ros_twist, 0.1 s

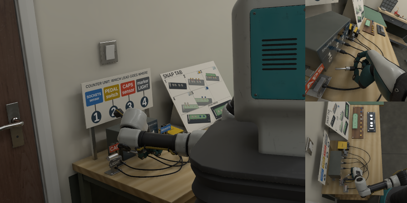R 480 -393 23, 28 -13 -95, -41 -91 0, 0, tips 16 37 106, 23 52 108, 7 45 63, -10 43 56, -22 41 51. Base. Camera -61 731 540, 39 -89 -24, -92 -39 -7

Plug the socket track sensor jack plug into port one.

twist: {linear: {x: 0.000, y: 0.000, z: 0.000}, angular: {x: 0.00, y: 0.00, z: 0.00}}
gripper: {position: 0.000}
thumb: {thumb_x: 0.000, thumb_y: 0.000, thumb_z: 0.000}
index: {index_x: 0.000, index_y: 0.000, index_z: 0.000}
middle: {middle_x: 0.000, middle_y: 0.000, middle_z: 0.000}
ring: {ring_x: 0.000, ring_y: 0.000, ring_z: 0.000}
little: {little_x: 0.000, little_y: 0.000, little_z: 0.000}
cmd_vel: {linear: {x: 0.000, y: 0.000}, angular: {z: 0.00}}
